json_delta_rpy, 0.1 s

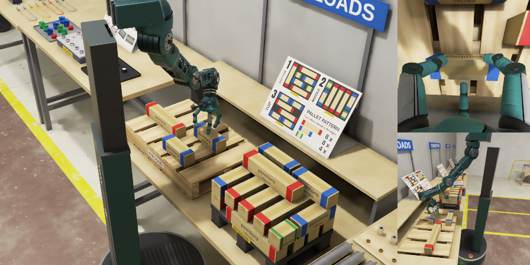R 365 246 192, -12 -8 -99, 23 97 -11, 77, tips 0 -45 152, 45 26 153, -38 22 152. Base. Camera -315 -1627 1520, 27 78 -56, 95 -33 -1

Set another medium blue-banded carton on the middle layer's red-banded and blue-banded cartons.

{"arm": {"position": {"x": 1.1, "y": 1.6, "z": -0.6}, "rotation": {"roll": 0.8, "pitch": -0.8, "yaw": 0.0}, "grip": 0.63, "thumb": {"thumb_x": 0.0, "thumb_y": -4.3, "thumb_z": 0.0}, "index": {"index_x": 3.3, "index_y": 1.9, "index_z": -0.1}, "middle": {"middle_x": -3.3, "middle_y": 1.7, "middle_z": 0.0}}}
